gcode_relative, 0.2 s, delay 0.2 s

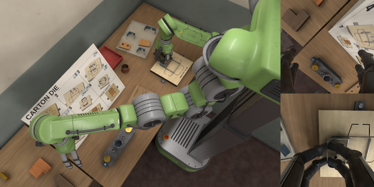R 373 -53 43, 1 -1 -100, -100 -4 -1, 0, tips 18 -4 146, 18 6 146, -18 5 145, -18 -6 145. L 401 580 164, 0 0 -100, 71 -71 0, 126, tips 18 74 147, 18 -74 147, -18 -74 147, -18 74 147. Base. Camera 95 561 979, 25 -35 -90, -82 -57 0

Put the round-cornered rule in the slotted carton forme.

T1 G91 G1 X-0.6 Y0.1 Z0.0 A0.2 B0.8 C0.1 S0.0
